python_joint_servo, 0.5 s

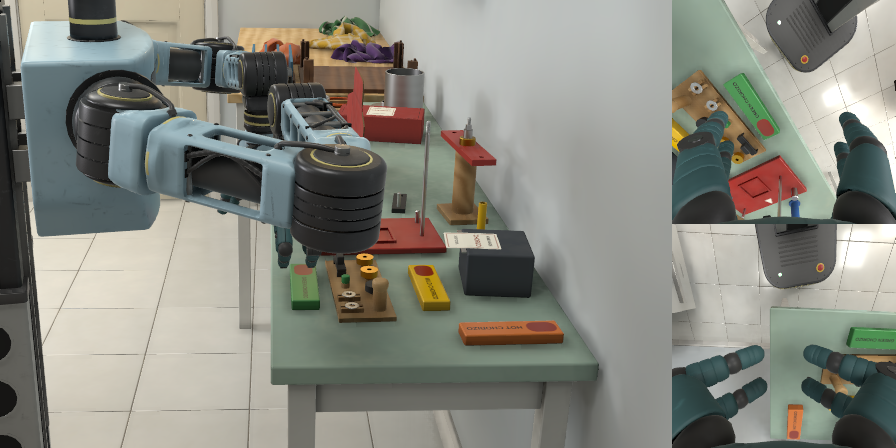R joints 83 49 -85 139 87 -94 8, 300 -121 140, 0 0 -100, 14 99 0, 33, tips 19 -24 109, 19 25 109, -19 25 109, -19 -24 109. L joints 73 47 -76 139 83 -100 50, 301 118 138, 1 1 -100, -76 64 0, 112, tips 19 66 131, 19 -66 131, -19 -66 131, -19 66 131. Torso joints 656. Base. Camera 36 -1274 644, 25 90 -35, 97 -26 2
right.servo_j([1.451, 0.853, -1.476, 2.434, 1.520, -1.636, 0.148])
right.gripper.move(0.033)
right.move_thumb(0.019, -0.024, 0.109)
right.move_index(0.019, 0.025, 0.109)
right.move_middle(-0.019, 0.025, 0.109)
right.move_ring(-0.019, -0.024, 0.109)
left.servo_j([1.278, 0.814, -1.325, 2.428, 1.450, -1.752, 0.878])
left.gripper.move(0.112)
left.move_thumb(0.019, 0.066, 0.131)
left.move_index(0.019, -0.066, 0.131)
left.move_middle(-0.019, -0.066, 0.131)
left.move_ring(-0.019, 0.066, 0.131)
torso.move(0.656)
base.move(0.000, 0.000, 0.000)

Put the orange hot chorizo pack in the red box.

right.gripper.move(0.112)
right.move_thumb(0.019, -0.064, 0.131)
right.move_index(0.019, 0.066, 0.131)
right.move_middle(-0.019, 0.066, 0.131)
right.move_ring(-0.019, -0.066, 0.131)
